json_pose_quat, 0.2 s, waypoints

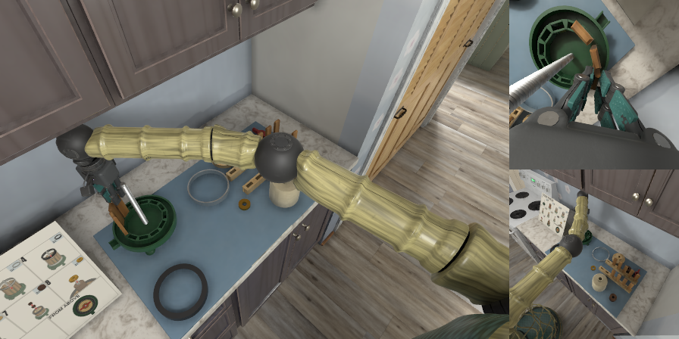R 976 109 192, 0 -2 -100, 90 43 -1, 14. Base. Camera 336 187 923, 42 -46 -78, -74 -68 0
{"arm": {"position": [0.976, 0.109, 0.192], "rotation": [0.005, 0.536, 0.844, -0.006], "gripper": 0.014}, "base": [0.000, 0.000, 0.000]}

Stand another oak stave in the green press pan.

{"arm": {"position": [0.976, 0.110, 0.192], "rotation": [0.004, 0.536, 0.844, -0.006], "gripper": 0.024}}
